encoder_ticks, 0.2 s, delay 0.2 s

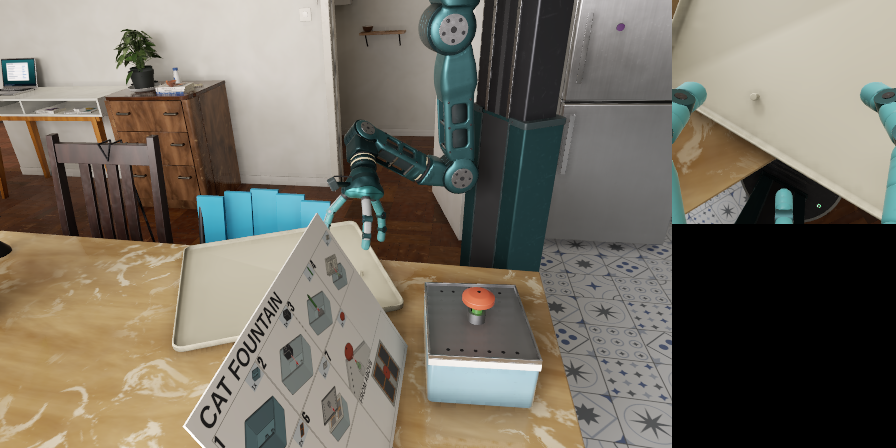R joints 12 -13 135 61 -104 106, 331 89 73, 24 27 -93, -7 -95 -30, 140, tips 0 -79 153, 67 39 153, -68 39 153. Torso joints 623. Base. Camera 614 988 592, -22 -86 -46, -96 28 -6
2187,1898,3588,2744,867,3249,140,0,-79,153,67,39,153,-68,39,153,623,0,0,2048

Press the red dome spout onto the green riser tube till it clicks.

2188,1883,3526,2729,904,3180,140,0,-79,153,67,39,153,-68,39,153,623,0,0,2048
